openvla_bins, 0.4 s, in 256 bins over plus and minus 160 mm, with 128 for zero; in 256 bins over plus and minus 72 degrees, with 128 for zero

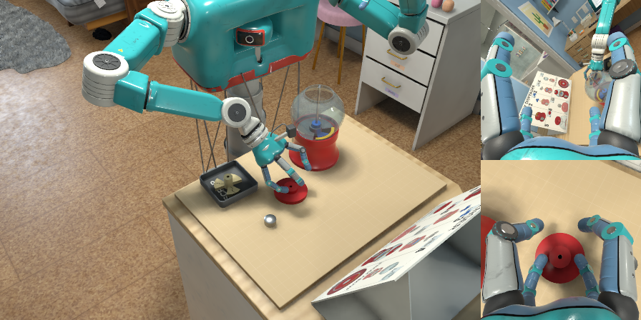R 130 41 1123, 68 70 23, -72 69 3, 58, tips 0 -36 123, 36 0 123, 0 36 123, -36 0 123. L 295 -429 1118, -60 61 -52, -80 -39 47, 126, tips 0 73 123, 73 0 123, 0 -73 123, -73 0 123. Camera 863, -4 -73 -68

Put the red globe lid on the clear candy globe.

129 139 137 128 128 128 119 128 128 128 128 128 128 128 128 128 128 128 128 128 128 128 128 128 128 255 128 128 128 128 128 128 128 128 128 128 128 128
